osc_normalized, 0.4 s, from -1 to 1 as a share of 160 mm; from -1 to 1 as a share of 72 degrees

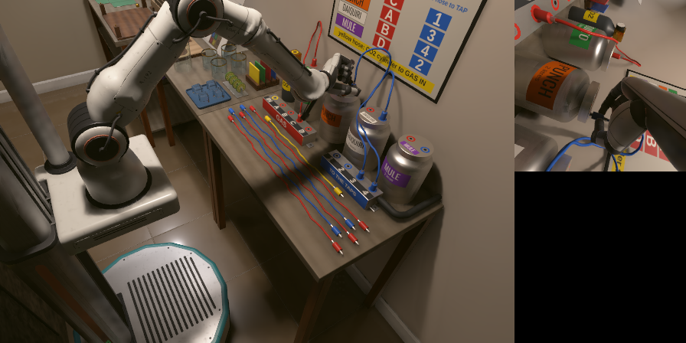R 899 15 232, 89 -30 -35, 33 94 3, 1, tips 25 50 154, 26 81 156, 9 64 89, -15 61 79, -31 59 72. Base. Camera 69 -696 866, 36 59 -72, 87 -50 2

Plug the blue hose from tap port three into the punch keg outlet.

[-0.002, -0.009, -0.056, 0.000, 0.000, 0.000, 1.00, 0.000, 0.000, 0.000, 0.000, 0.000, 0.000, 0.000, 0.000, 0.000, 0.000, 0.000, 0.000, 0.000, 0.000, 0.000, 0.000, 0.000, 0.000]
